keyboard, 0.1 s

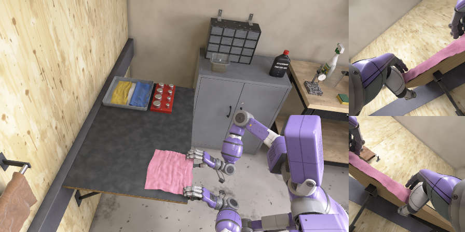R 184 1091 801, -95 31 10, -31 -95 3, 64, tips 15 7 125, 21 86 125, 4 86 126, -13 86 122. L 163 1091 603, -95 31 10, 31 95 -3, 64, tips 15 -7 124, 21 -86 125, 4 -86 125, -13 -86 122. Base. Camera 1980, 6 69 72, 100 -9 0

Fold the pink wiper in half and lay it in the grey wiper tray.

R> d1 r3 x1 L> r3
